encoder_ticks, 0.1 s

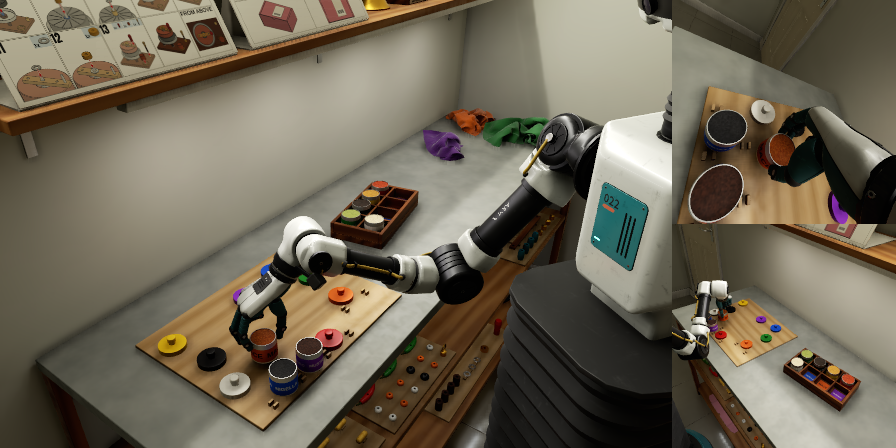R joints 26 14 91 18 -78 -6, 571 -305 63, 0 0 -100, 99 12 0, 47, tips 15 15 125, 24 77 125, 7 77 125, -10 40 61, -21 40 56. Torso joints 350. Base. Camera 669 527 792, -25 -83 -50, -95 30 -1
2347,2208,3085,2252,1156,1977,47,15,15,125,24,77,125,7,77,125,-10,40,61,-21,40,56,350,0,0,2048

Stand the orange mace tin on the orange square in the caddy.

2381,2235,3142,2284,1068,1990,33,16,29,123,23,69,124,7,69,123,-10,40,58,-21,40,55,350,0,0,2048
